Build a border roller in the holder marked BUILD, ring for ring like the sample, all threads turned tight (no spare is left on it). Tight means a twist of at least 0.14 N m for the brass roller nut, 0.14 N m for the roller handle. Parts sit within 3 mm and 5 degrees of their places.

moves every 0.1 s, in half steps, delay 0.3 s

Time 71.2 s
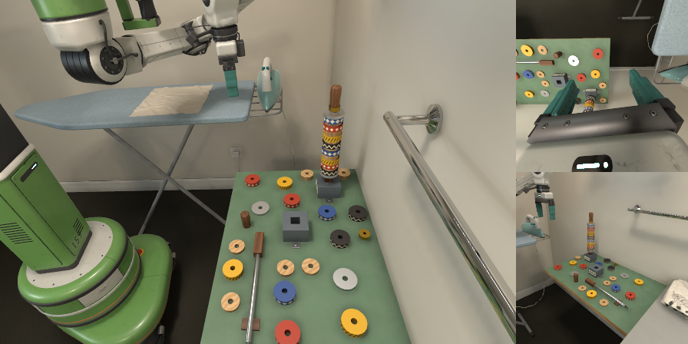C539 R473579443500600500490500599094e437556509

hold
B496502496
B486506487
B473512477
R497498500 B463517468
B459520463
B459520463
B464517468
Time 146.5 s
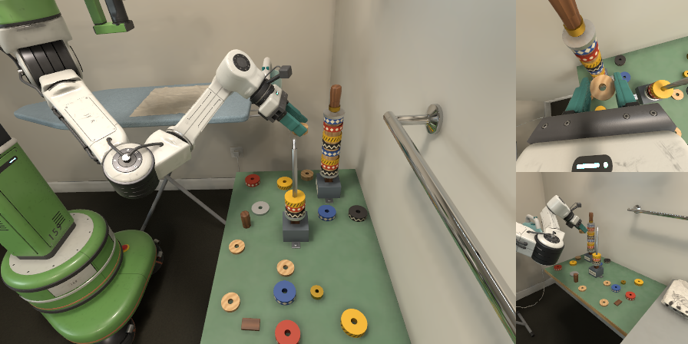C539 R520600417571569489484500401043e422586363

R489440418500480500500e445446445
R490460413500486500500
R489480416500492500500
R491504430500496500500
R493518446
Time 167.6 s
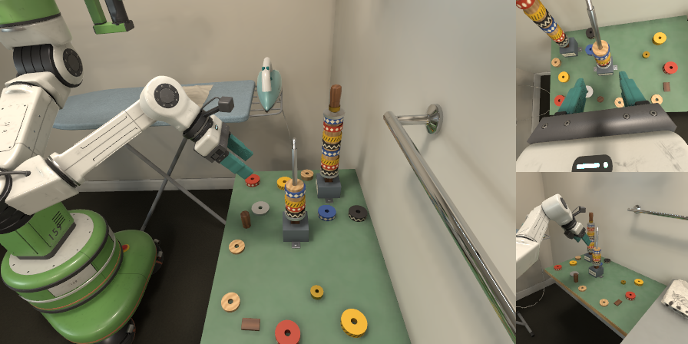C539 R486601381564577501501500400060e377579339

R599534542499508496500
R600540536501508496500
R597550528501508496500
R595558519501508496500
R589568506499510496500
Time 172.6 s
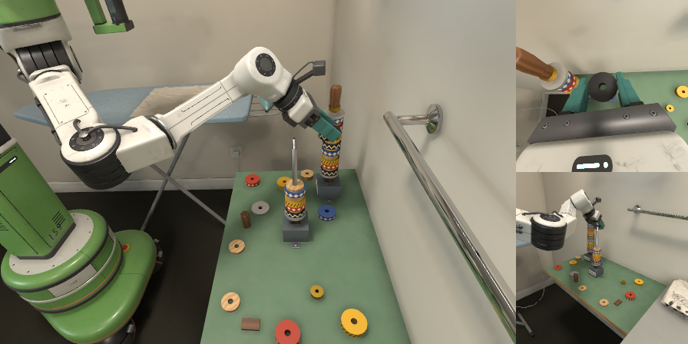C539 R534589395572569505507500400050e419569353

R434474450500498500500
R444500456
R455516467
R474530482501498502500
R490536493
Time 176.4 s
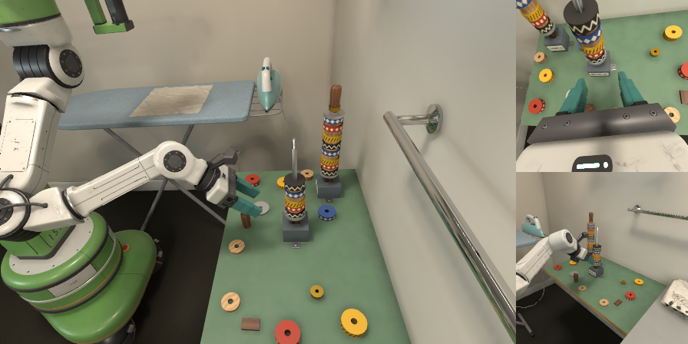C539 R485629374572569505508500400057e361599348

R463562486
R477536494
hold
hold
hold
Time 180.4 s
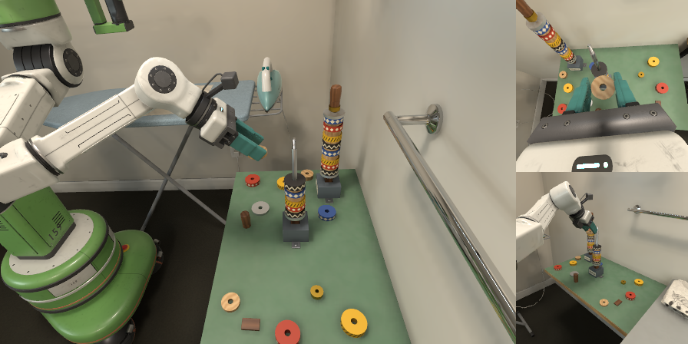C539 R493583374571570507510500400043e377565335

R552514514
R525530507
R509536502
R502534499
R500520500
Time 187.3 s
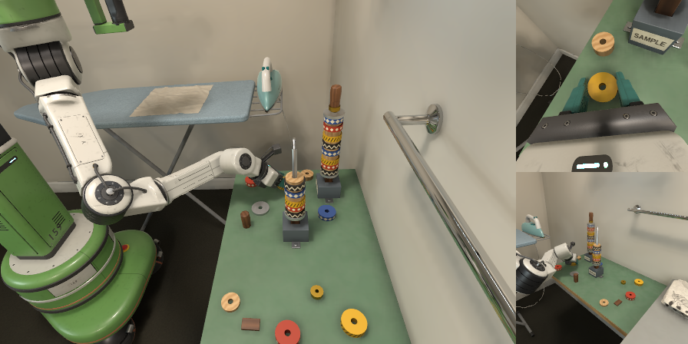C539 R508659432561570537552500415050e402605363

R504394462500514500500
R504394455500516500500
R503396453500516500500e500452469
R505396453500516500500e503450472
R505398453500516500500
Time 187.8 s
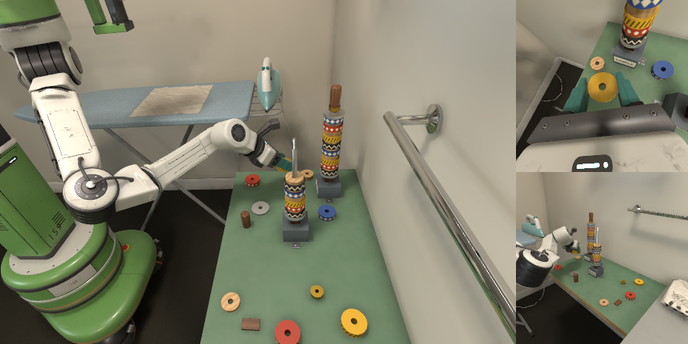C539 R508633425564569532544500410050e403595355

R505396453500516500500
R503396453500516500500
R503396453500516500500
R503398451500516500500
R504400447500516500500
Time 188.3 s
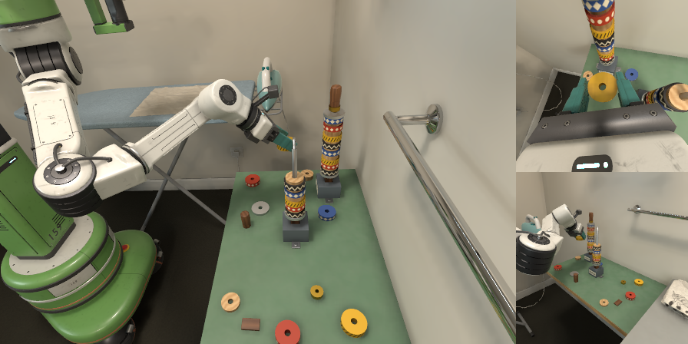C539 R510605412569569522531500405050e404580347

R505412436500516500500
R506428426500514500500
R506452419500510500500
R506474419500508500500
R505500430
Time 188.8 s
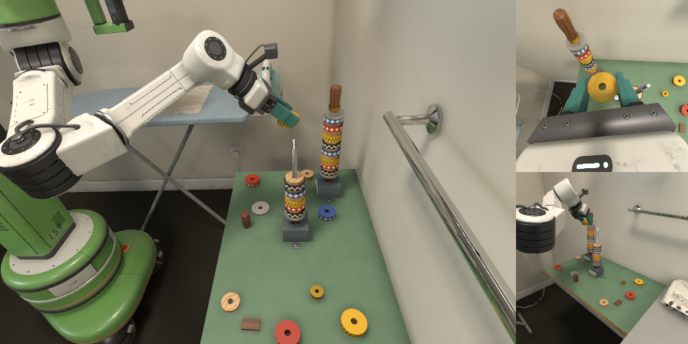C539 R511582400571569513518500402050e403562341

R504518447499504498500
R502530470
R499536490
R499536498
R500532500
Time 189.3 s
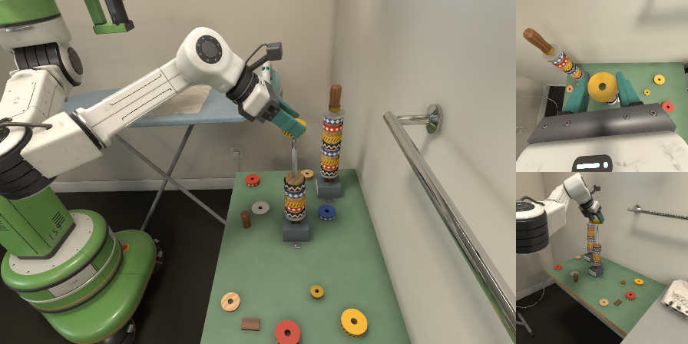C539 R512578380572569508511500401050e396559338

R500520500
hold
hold
hold
hold
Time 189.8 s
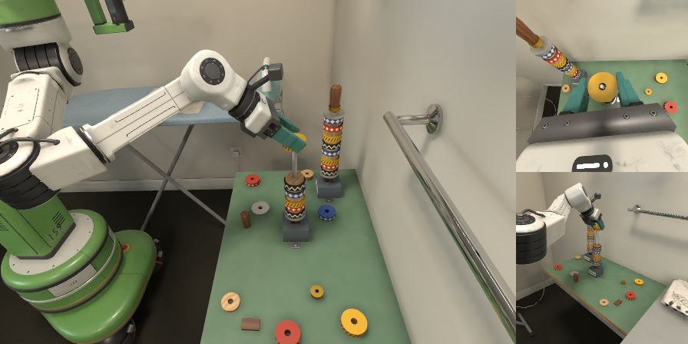C539 R512586379572569508511500401050e395565339

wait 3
R499500502
R499506504
R499520502
R501538502
R500564500
R500584500
R500584500
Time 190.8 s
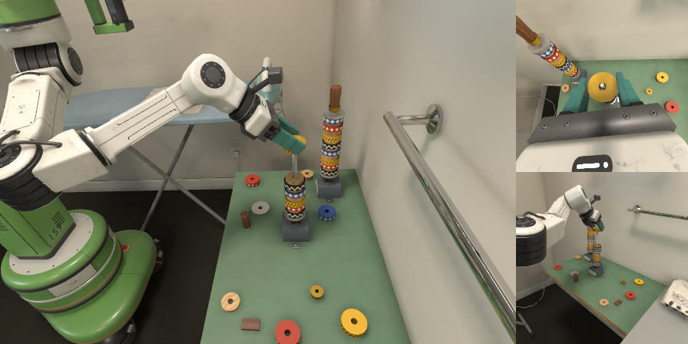C539 R512588380572569508511500401050e395566339

R499568502500500500515
R498538501
hold
R500500500
hold
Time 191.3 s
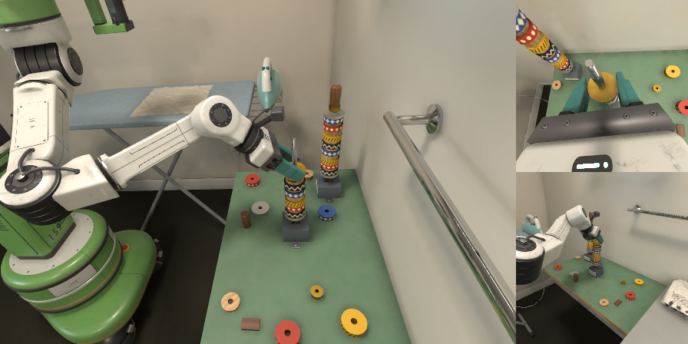C539 R512607380572569508511500401050e392579342

hold
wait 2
R463496496
R426494496500498500492
R418502517500496500500
R433518548501494502500
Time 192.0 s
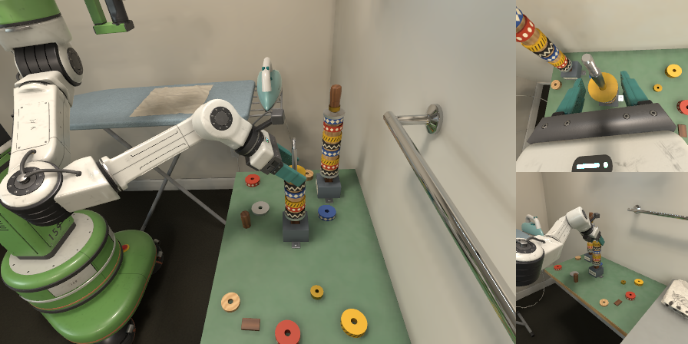C539 R512608380572569508511500401065e392580342

R466530578501492502500e497542518
R498538594500490500500
R519546603500488500500
R528548598500488500500
R535552594500490500500
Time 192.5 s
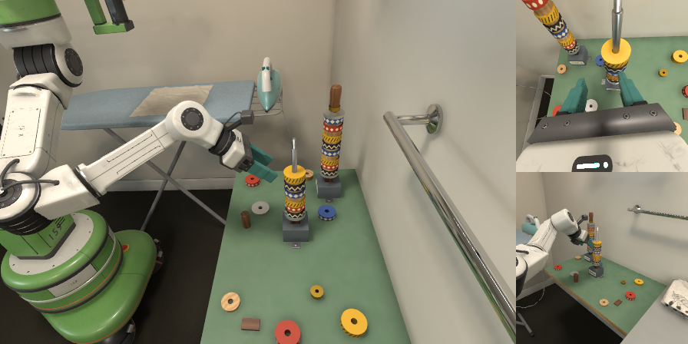C539 R496611388571569511515500401057e380586342

R540558589500490500500
R546560581500490500500e558538552
R552562575500490500500
R557566569500490500500
R561566562500492500500
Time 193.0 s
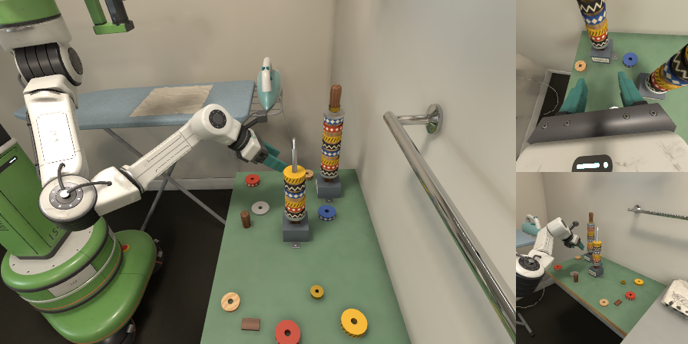C539 R504624414570569518524500403057e396596352

R563566559500492500500
R562566557501492498500
R556560551501494498500
R545546541500494500500
R525524522
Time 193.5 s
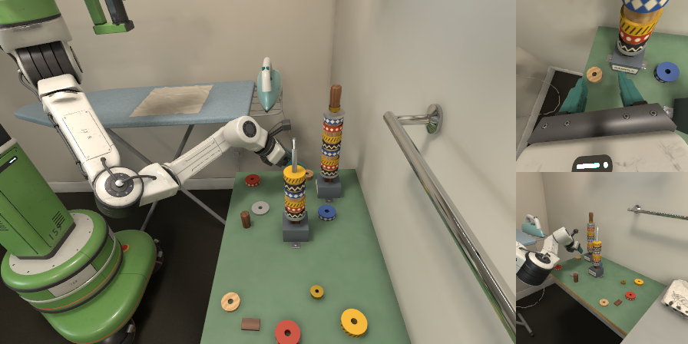C539 R519642432567570523533500405057e412602367

R510506506
R502498499
hold
hold
R500514500
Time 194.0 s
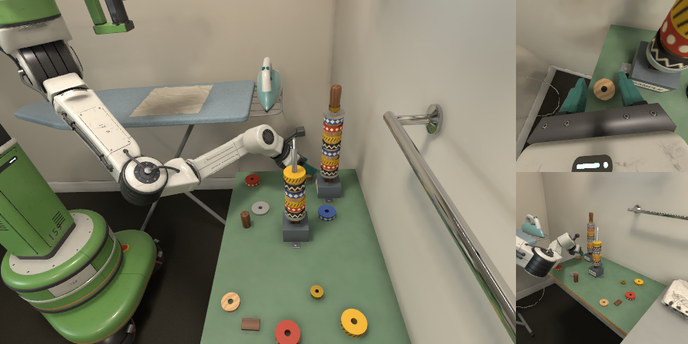C539 R528652441567570526537500407057e420604376

R500530500
R500536500
R500530500499500498460
R500518500499500498460
R498508501500500500460
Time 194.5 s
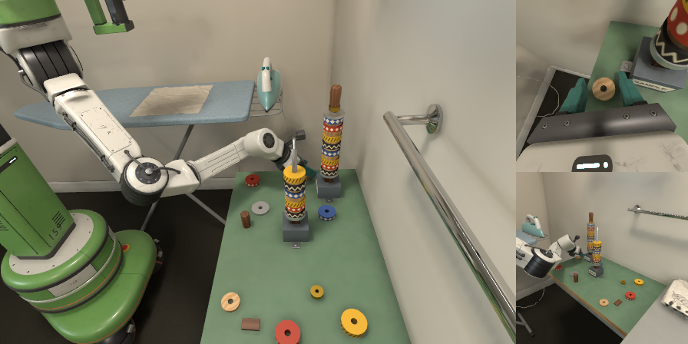C539 R529656441567570526537500407057e420605377

R500502500500500500460
R500500500500500500460
R500500500500500500490
R500500500500500500490
R500500500500500500490
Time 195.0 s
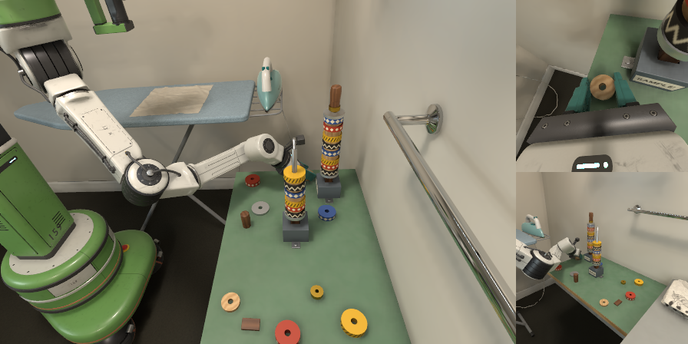C539 R529660441567569526537500407043e419607379

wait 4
R499464498
R498428492500502500500e503476474
R493404477500504500500e500468463
R491402467500506500500
R489402453500506500500
R485406448500508500500
R487406446500508500500
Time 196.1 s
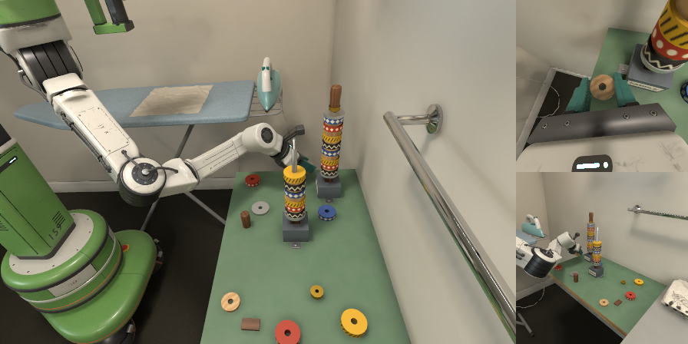C539 R528647439567569525535500406042e419603374

R487406448501508502500
R485406446501510502500
R485406446500510500500
R485408446500508500500
R487406446500508500500
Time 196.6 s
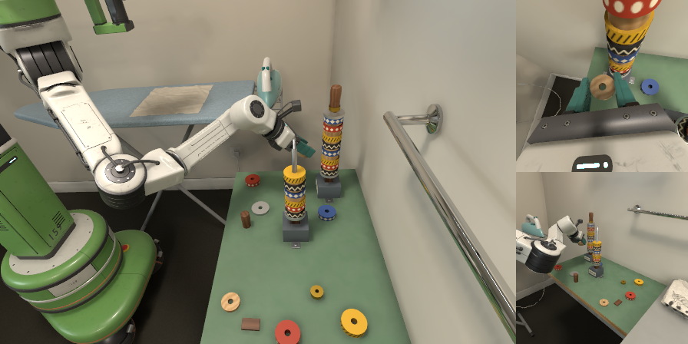C539 R524622425569569521529500404042e417591361

R487406446500508500500
R487406446500508500500e488450472
R484410442500510500500e484452473
R483414440500510500500
R482428430500508500500
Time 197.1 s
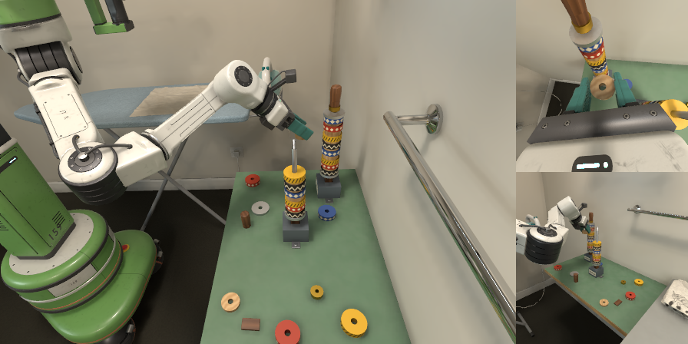C539 R521600412571569515521500402042e413576351

R481446424500506500500
R478466421500504500500
R479484425500504500500
R483504438
R488520458
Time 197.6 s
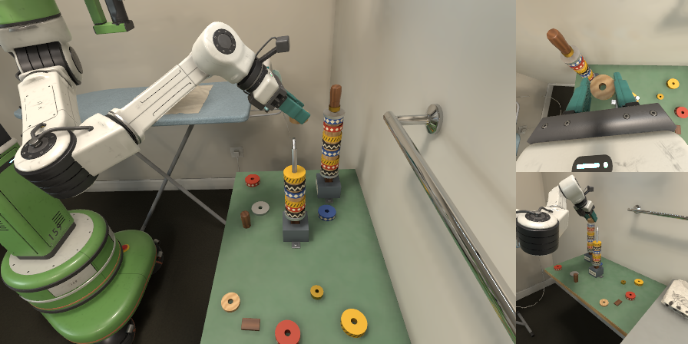C539 R516577393571569509513500401042e406565343

R493532477
R498536492
R499536498
R500530500
R501518502
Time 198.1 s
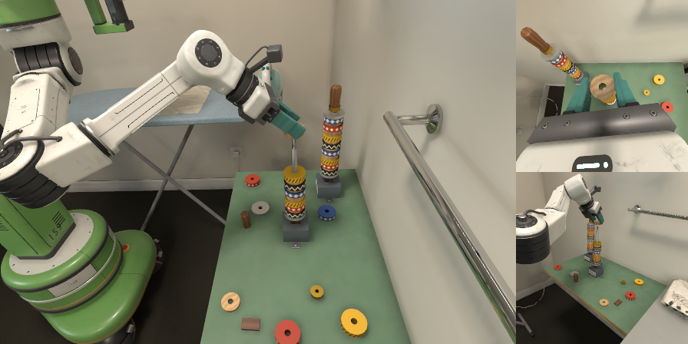C539 R512579380572569508511500401042e397567340

R501506502
R500500500
hold
hold
R501502502
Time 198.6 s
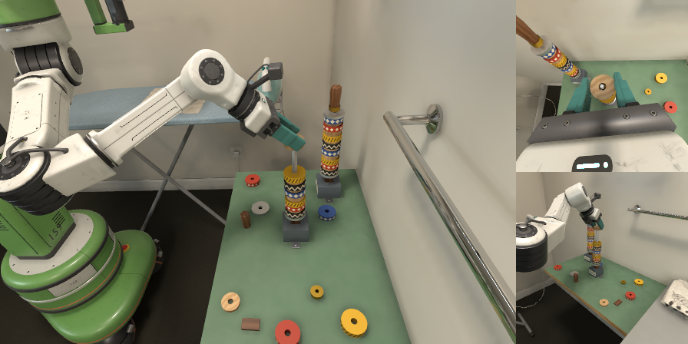C539 R512585379572569508511500401042e396571340

R501506502
R501518502
R500532500
R500554500
R500568500
R500566500
R498554501500500500515
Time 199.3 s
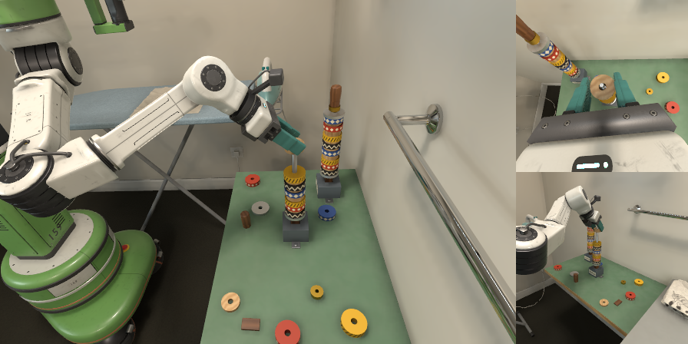C539 R512589380572569508511500401042e395573341

R498532501
hold
hold
hold
hold
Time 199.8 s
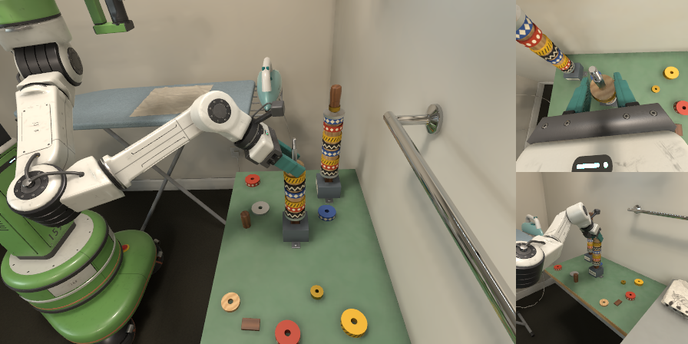C539 R512604380572569509512500401042e393583344

hold
hold
R465496495500500500507
R430496489500502500500
R415506470500504500500
R427522454500506500500
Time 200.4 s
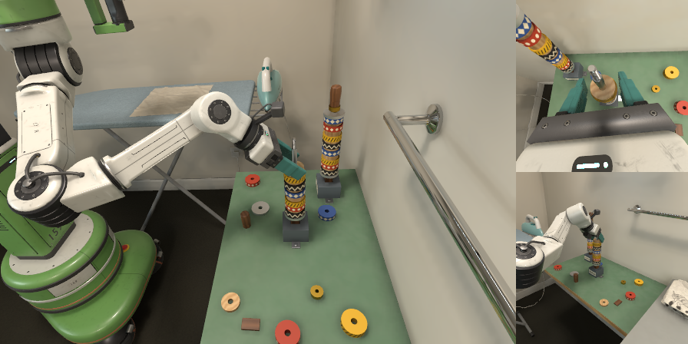C539 R512604380572569508512500401057e393583344

R458542433500512500500
R488558420500514500500
R504566412501516502500
R508564410500516500500
R510564410500516500500
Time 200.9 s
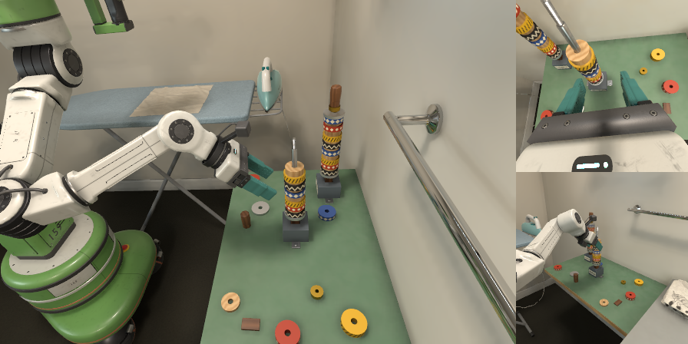C539 R495610368572569503505500400064e374588342

R508566412500518500500
R506564411500518500500
R506564413500516500500
R508564410498516501500
R508564412498518501500
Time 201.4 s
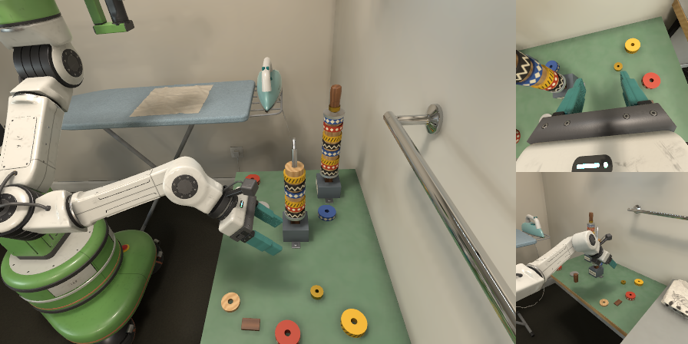C539 R498627344572569493490501401064e370594345

R508564412500518500500
R507562415499516498500
R506554426499514498500
R506542440500512500500
R505524465
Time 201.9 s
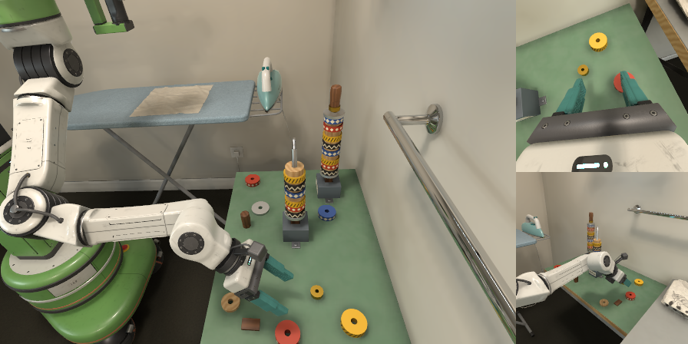C539 R500645321569570482475501403064e375598348

R501508487
hold
hold
hold
hold
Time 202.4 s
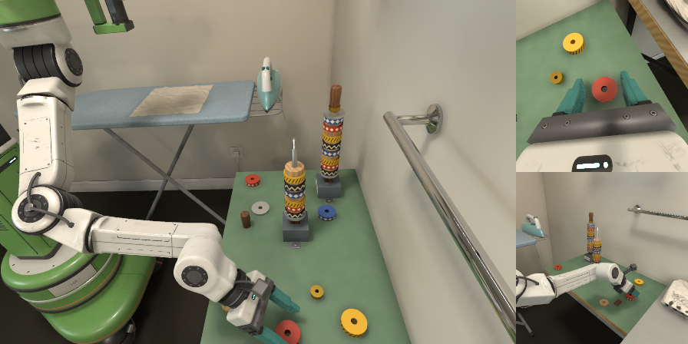C539 R500652310568569478469501405064e380599350

R501514502
R502530501
R502534501
R502526499498502501460
R500516500498502501460
R500508500500500500460
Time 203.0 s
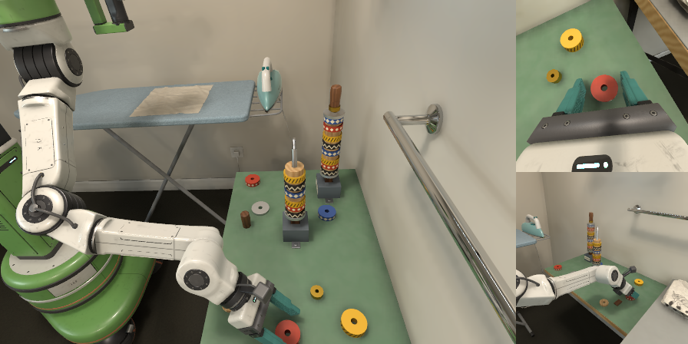C539 R501657310568570478469501405064e381600351

R499502498500500500460
R500500500500500500460
R500500500500500500490
R500500500500500500490
R500500500500500500490
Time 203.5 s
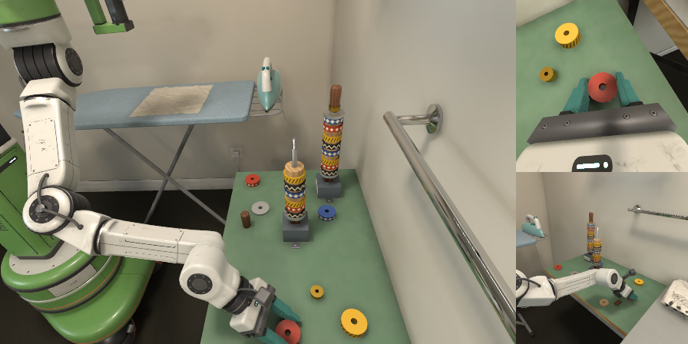C539 R501660310568570477468500405049e382601352

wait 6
R498502501
hold
hold
hold
R501464504
R501428510500498500500
R505402524500494500500
R508402541500490500500
R509402554500488500500
R511406559500486500500
